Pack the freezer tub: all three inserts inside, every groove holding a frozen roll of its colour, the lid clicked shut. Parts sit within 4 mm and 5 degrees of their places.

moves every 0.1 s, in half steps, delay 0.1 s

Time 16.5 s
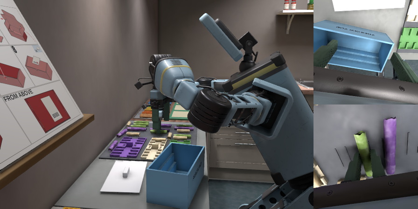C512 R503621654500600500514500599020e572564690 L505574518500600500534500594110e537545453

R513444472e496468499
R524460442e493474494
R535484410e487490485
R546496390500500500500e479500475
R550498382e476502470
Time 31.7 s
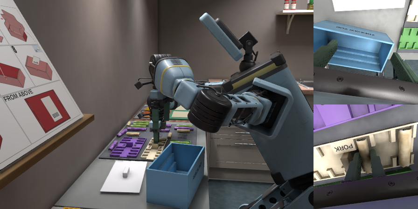C512 R500623603499600499518501598023e555565659 L505573518500600500534500594110e537545453

hold
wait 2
R500482500e498482501
R500462502
R506450512
R514450528
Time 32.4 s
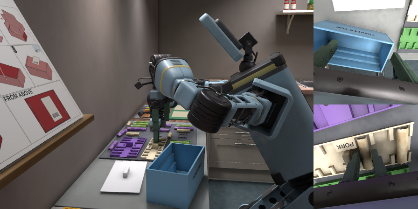C512 R500619603499600500518501598025e554562659 L505574518500600500534500594110e537545453

R529468560
R543488590500498500500
R555500609e555498605
R559502616e564496603
R561500619e575498600
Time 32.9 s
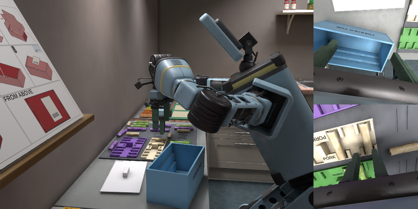C512 R509612621499600499517501599025e563559678 L505573518500600500534500594110e537545453

R561500619500498498500e583500593
R558500620e589498585
R560502621500498498500e593498575
R560500621e598498566
R559500618e598498556
